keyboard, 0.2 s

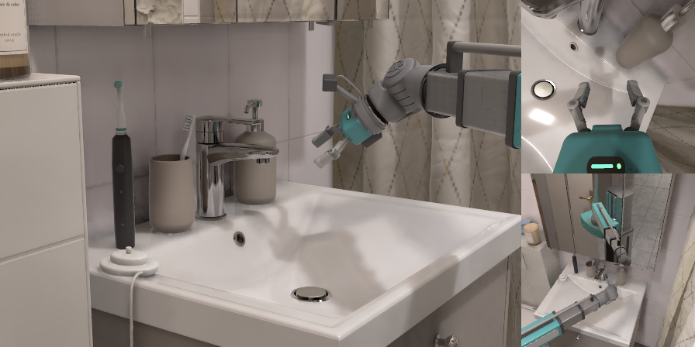R 99 241 1362, -74 62 26, 0 -40 92, 53. Camera 353, 0 20 98, 100 0 0

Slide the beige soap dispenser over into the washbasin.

> a14 r18 w33 k8 e9 j9
